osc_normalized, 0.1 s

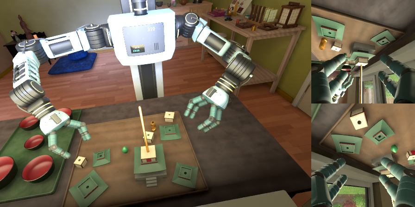R 555 -298 136, 40 47 -79, -76 65 0, 64, tips 18 -40 131, 19 40 131, -19 40 131, -19 -40 131. L 549 123 153, 21 -66 -72, 96 29 1, 62, tips 18 39 131, 19 -40 131, -19 -39 131, -19 38 131. Base. Camera 943 -47 567, -78 6 -62, 14 99 -8

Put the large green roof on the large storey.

[0.099, 0.010, -0.060, -0.007, -0.002, -0.050, -0.16, 0.000, 0.000, 0.000, 0.000, 0.000, 0.000, 0.000, 0.000, 0.000, 0.000, 0.000, 0.000, -0.056, 0.114, 0.020, 0.034, 0.007, 0.098, -0.11, 0.000, 0.000, 0.000, 0.000, 0.000, 0.000, 0.000, 0.000, 0.000, 0.000, 0.000, 0.000, 0.000, 0.000, 0.000]
